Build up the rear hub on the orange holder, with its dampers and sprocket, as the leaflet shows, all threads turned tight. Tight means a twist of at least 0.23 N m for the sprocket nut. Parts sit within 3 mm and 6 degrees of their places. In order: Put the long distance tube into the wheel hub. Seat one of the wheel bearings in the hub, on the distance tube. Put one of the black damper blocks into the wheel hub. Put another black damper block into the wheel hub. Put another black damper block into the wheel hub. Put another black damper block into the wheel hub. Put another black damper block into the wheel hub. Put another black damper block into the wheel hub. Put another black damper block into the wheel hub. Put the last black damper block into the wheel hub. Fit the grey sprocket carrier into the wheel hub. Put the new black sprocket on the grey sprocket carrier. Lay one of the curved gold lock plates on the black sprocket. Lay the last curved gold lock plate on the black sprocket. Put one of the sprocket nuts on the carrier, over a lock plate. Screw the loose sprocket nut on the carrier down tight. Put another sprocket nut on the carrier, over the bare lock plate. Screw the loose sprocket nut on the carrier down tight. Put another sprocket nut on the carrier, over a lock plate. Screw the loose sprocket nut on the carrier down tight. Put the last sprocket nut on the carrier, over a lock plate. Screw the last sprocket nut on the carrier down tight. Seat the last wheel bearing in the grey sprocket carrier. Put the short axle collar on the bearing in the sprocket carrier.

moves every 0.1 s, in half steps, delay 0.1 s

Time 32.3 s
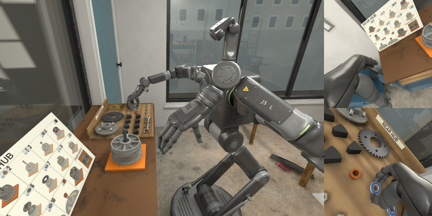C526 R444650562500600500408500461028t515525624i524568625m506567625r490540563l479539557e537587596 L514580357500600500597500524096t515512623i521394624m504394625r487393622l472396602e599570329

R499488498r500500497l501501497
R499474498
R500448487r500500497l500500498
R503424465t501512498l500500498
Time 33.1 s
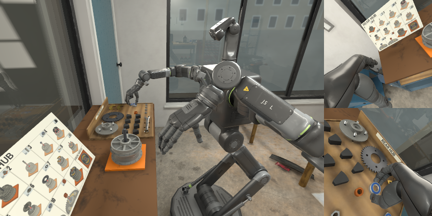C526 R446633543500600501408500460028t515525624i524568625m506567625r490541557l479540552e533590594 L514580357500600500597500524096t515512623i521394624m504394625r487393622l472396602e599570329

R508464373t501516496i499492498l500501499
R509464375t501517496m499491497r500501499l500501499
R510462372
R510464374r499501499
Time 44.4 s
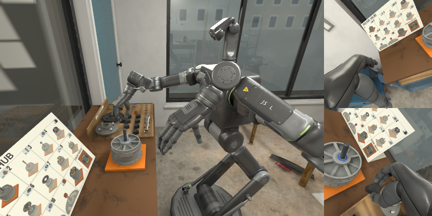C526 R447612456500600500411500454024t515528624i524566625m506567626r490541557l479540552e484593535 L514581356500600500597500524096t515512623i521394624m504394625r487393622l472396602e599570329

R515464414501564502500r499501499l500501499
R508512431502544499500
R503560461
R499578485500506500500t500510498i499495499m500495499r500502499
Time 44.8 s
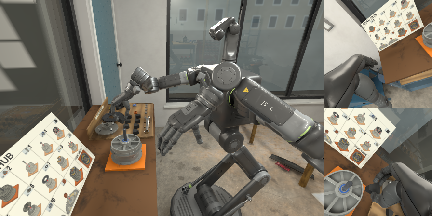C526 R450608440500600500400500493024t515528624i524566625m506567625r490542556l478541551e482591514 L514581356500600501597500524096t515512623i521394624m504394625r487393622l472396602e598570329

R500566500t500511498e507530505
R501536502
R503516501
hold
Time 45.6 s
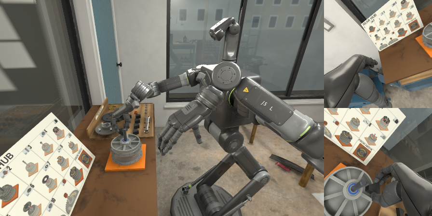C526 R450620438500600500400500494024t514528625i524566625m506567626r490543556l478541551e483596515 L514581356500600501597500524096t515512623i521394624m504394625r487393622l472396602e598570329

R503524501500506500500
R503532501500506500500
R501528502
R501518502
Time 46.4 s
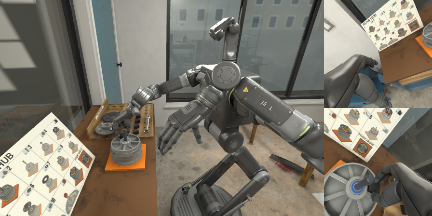C526 R450627438500600500400500499024t514528625i524566625m506567626r490543556l478541551e485600515 L514581356500600500597500524096t515512623i521394624m504394625r487393622l472396602e598570329

hold
Rt501505499i500497499m500497499
Rt499500500i500499500m500500501
Rt500499500i500501500m500501500
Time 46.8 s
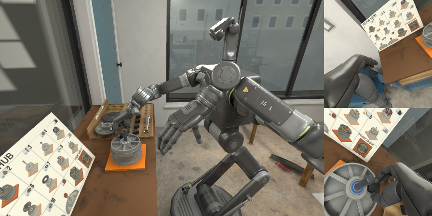C526 R450627438500600500400500499025t515527625i524566625m506567626r490543556l478541551e485600515 L514581356500600500597500524096t515512623i521394624m504394625r487393622l472396602e598570329

Rt500499500i500502500m500502500
Rt500498500i500503500m500502500
Rt500497500i500503500m500503500
Rt500496500i499504500m500504500r500498504l500500502
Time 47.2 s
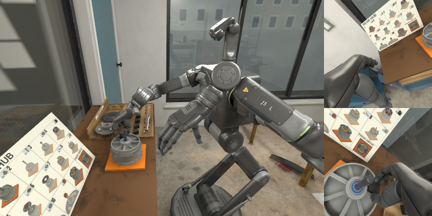C526 R450627438500600500400500499030t514525625i524569626m506570626r490543556l478541551e485600515 L514581356500600500597500524096t515512623i521394624m504394625r487393622l472396602e598570329

Ri500502500m500502499r500499503l500499503
Rt501499499m500500499r500498507l501498506
Rr500500504
Rr500500504l500500503
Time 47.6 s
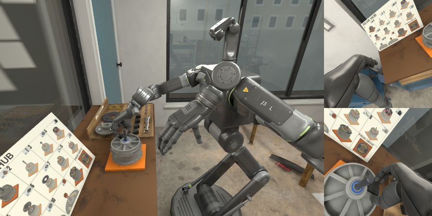C526 R450627438500600500400500499035t515522625i524572626m506572625r490541561l478540556e485600515 L514581356500600500597500524096t515512623i521394624m504394625r487393622l472396602e598570329

Rr500500502l500500502
Rr500500502
hold
Rr500499501l501500501
R501496502t500497500i500503500m500503500r500499501
R501486502t500495500i500504500m500505500
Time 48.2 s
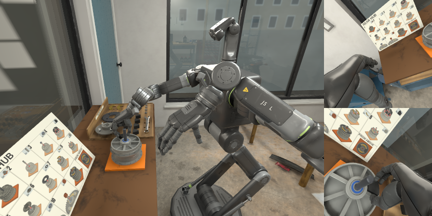C526 R450627438500600500400500499035t515522624i524572626m506572625r490541565l479539559e485600515 L514581356500600500597500524096t515512623i521394624m504394625r487393622l472396602e598570329

R501468502
R502438504r500500501
R501414506e483442497
R503410523500496500500e480430519
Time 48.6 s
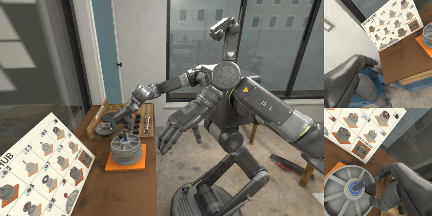C526 R450619439500600500400500499044t515518624i524576626m506577625r490541566l479539559e483594514 L514581356500600500597500524096t515512623i521394624m504394625r487393622l472396602e598570329

R503426546500488500500e487446545
R498468577499468498500e500486589
R491506598499448498500e516516631
R485538613499436498500e536538652
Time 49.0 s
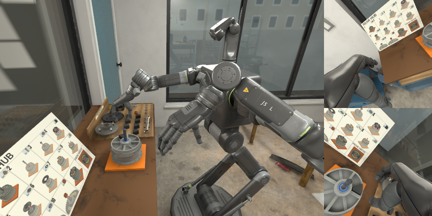C526 R450608449500600500401500484044t515518624i524576626m506577625r490541566l479539559e482589531 L514581356500600501597500524096t515512623i521394624m504394625r487393622l472396602e598570329

R483550614498430501500e553542646
R480556611500426500500
R479556609500426500500
R477556610499426498500
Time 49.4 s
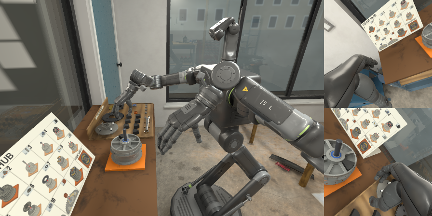C526 R446617468500600500417500445044t515518624i524576626m506577625r490541566l479539559e490595552 L514580357500600500597500524096t515512623i521394624m504394625r487393622l472396602e599570329

R478556607497428499500
R479560596498436501500
R483562578498448501500
R490554547500468500500
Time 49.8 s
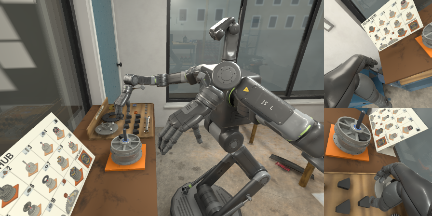C526 R441630491500600500457500410044t515518624i524576626m506577625r490541566l479539559e502597569 L514580356500600500597500524096t515512623i521394624m504394625r487393622l472396602e599570329

R495540521
R499520503501496502500
hold
hold
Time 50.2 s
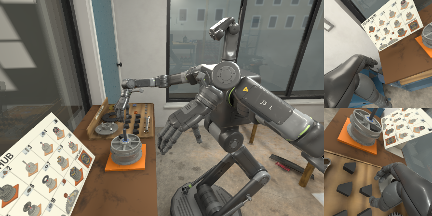C526 R440637495500600499466499406044t515518624i524576626m506577625r490541566l479539559e503599570 L514581356500600500597500524096t515512623i521394624m504394625r487393622l472396602e599570329

hold
R502506499502498499500
R503518496
R503534496
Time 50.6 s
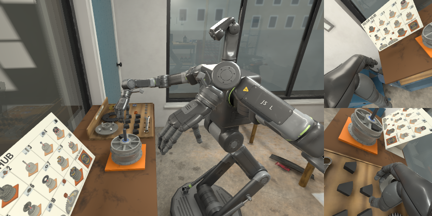C526 R441639495500600500467500406044t515518624i524576626m506577625r490541566l479539559e503599569 L514581356500600500597500524096t515512623i521394624m504394625r487393622l472396602e599570329

R501544497500498500500
R500540500
R500528500
R501514502
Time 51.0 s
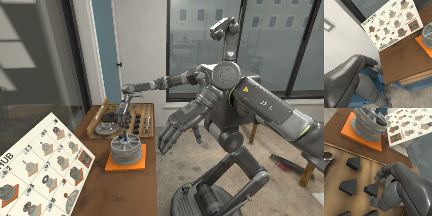C526 R441646494500600500468500405044t515518624i524576626m506577625r490541566l479539559e504602568 L514581356500600500597500524096t515512623i521394624m504394625r487393622l472396602e599570329

hold
hold
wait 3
R499498498
hold
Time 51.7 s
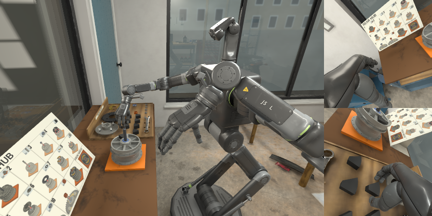C526 R441647494500600500468500405044t515518624i524576626m506577625r490541566l479539559e504603568 L514581356500600500597500524096t515512623i521394624m504394625r487393622l472396602e599570329

hold
hold
Rt500503500i500496500m500497500
Rt500505500i500494500m500495500
Ri500494500
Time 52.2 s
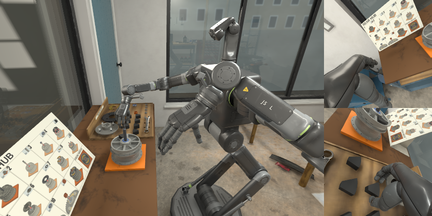C526 R441647494500600500468500405039t515520624i524572626m506574625r490541566l479539559e504603568 L514581356500600500597500524096t515512623i521394624m504394625r487393622l472396602e599570329

Rt500504500i500494500m501495500
Rt500503500i500494500m501495500
Rt500503500i500494500m500495500
Rt500503500i500494500m500495500
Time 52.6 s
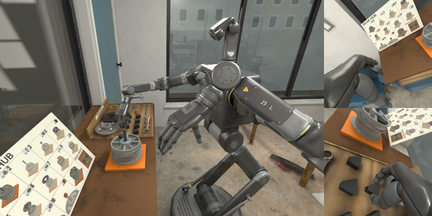C526 R441647494500600500468500405029t515524624i524566626m507569625r490541566l479539559e504603568 L514581356500600500597500524096t515512623i521394624m504394625r487393622l472396602e599570329

Rt500499500i500498500m500495500
Rt500502499i499497499m500499499
Rt501509498i499495498m500498498r500500498l500500499
Rt501512497i499495498m500497498r500500497l500500497
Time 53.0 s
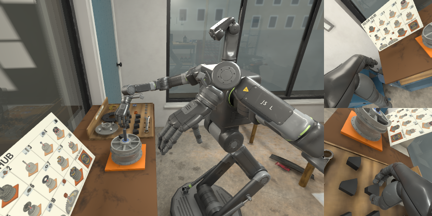C526 R441647494500600500468500405027t515523624i524563626m506566625r490541566l479539559e504603568 L514581356500600500597500524096t515512623i521394624m504394625r487393622l472396602e599570329

Rt501511498r500500497
R501496502r500500497l501500497
R501482502i499494498r500500497
R501464497t501510498m499496499r500500497l501501498
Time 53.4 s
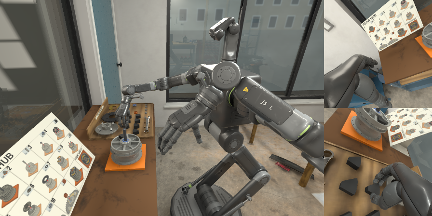C526 R441646494500600500468500405025t515525624i524563625m507566625r490540562l479539555e504602568 L514581356500600500597500524096t515512623i521394624m504394625r487393622l472396602e599570329

R504434485500502500500r500500497l500500498
R509412464499506498500t501511498m500496499l500500498
R514404435500514500500r500501497l500500498
R519410410500520500500i499493499l500501498e457472459
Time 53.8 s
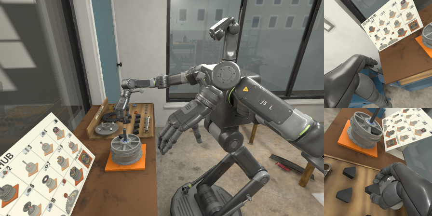C526 R442631488500600500464500407024t515525624i524563625m506566625r490540558l479540553e500598566 L514580356500600500597500524096t515512623i521394624m504394625r487393622l472396602e599570329

R523418394500522500500t501511498m500496499e452472444
R524422392500522500500t501512497i498492498m500495498r499501499l500501499
R524424392500522500500t501513497l500501499
R523426390500524500500t501515497i498490497m500493498r500501499
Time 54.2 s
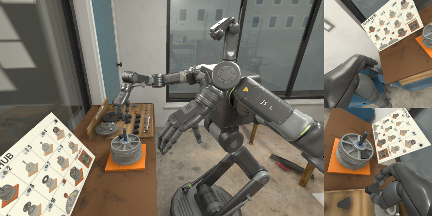C526 R447615466500600500450501413024t515525624i524563626m506565625r490542557l478541551e490593553 L514581356500600500597500524096t515512623i521394624m504394625r487393622l472396602e599570329

R514432385500524500500r500501499
R502444383500524500500
R482472384500520500500
R470502392498516501500
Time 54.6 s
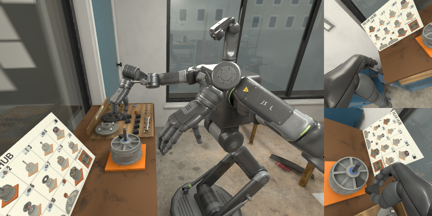C526 R447605442501600501437501422024t514525624i524562626m506565625r490543556l478542551e482586531 L514581356500600500597500524096t515512623i521394624m504394625r487393622l472396602e599570329

R470546423498510501500
R479574459e504528467
R492576488
R498552501
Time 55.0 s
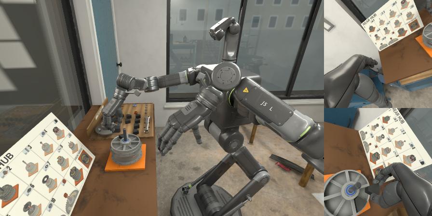C526 R443616431501600501433501425024t514525624i524562626m506565625r490543556l478542551e482590521 L513581356500600500597500524096t515512623i521394624m504394625r487393622l472396602e598570329

R502526504
R502510504
hold
Rt503515496
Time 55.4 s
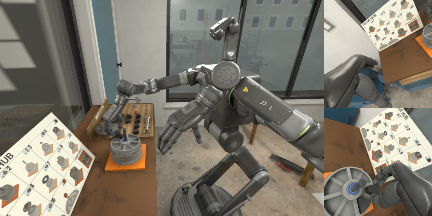C526 R443620431501600500433501425024t514525624i524562626m506565625r490543556l478542551e482592522 L514581356500600500597500524096t515512623i521394624m504394625r487393622l472396602e599570329

hold
hold
hold
R502496504
hold
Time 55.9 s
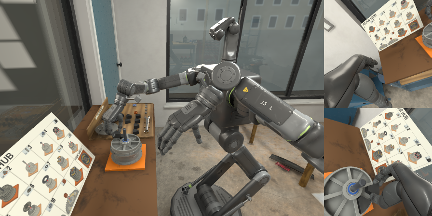C526 R443620431501600500434500425024t515526624i524563626m506565625r490543556l478542551e482592522 L514581356500600500597500524096t515512623i521394624m504394625r487393622l472396602e599570329

hold
R502498504
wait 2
R500510500500502500500
R499520498502502499500
R501528497502502499500
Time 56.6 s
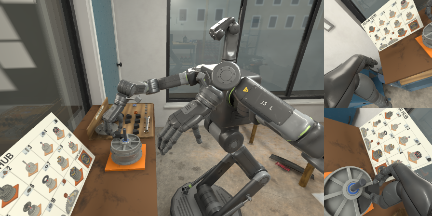C526 R443622431501600501433501426024t515526624i524563626m506565625r490543556l478542551e483593522 L514581356500600500597500524096t515512623i521394624m504394625r487393622l472396602e599570329

R502528499
R501518502
hold
hold
